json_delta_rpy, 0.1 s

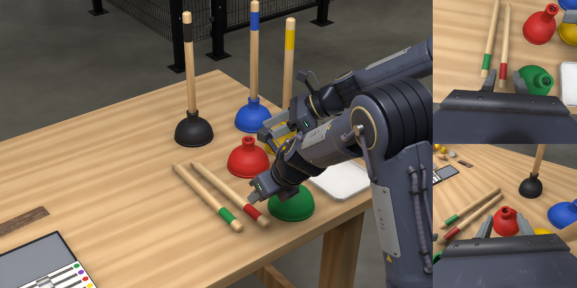R 645 -136 113, 68 49 -54, 59 -81 0, 52. L 524 32 79, 58 -11 -81, -18 -98 0, 37. Camera -97 790 869, 59 -59 -56, -72 -69 -3

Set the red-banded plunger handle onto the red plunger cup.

{"right": {"position": {"x": 4.3, "y": 3.3, "z": -5.8}, "rotation": {"roll": -0.3, "pitch": 0.0, "yaw": -0.1}}, "left": {"position": {"x": 3.7, "y": -0.3, "z": -6.7}}}
